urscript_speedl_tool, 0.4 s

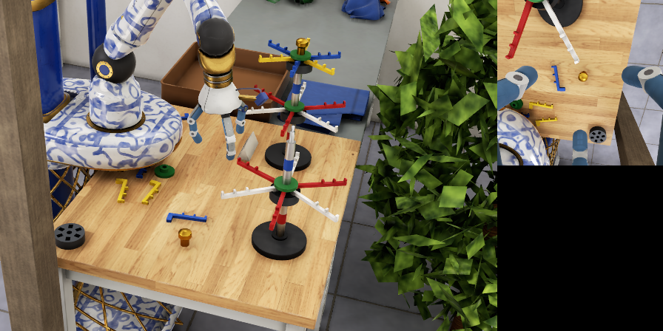R 1 798 1316, 11 99 9, -66 14 -74, 93, tips 0 -55 147, 47 27 147, -48 27 147. Base. Camera 1132, 4 55 84, 100 -7 0

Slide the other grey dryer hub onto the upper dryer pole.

speedl(in_tool([-0.156, 0.189, 0.091, 0.00, 0.10, 0.18]), a=5)
rq_move(87)
set_thumb([0.000, 0.000, 0.000])
set_index([0.000, 0.000, 0.000])
set_middle([0.000, 0.000, 0.000])
set_base([0.000, 0.000, 0.000])
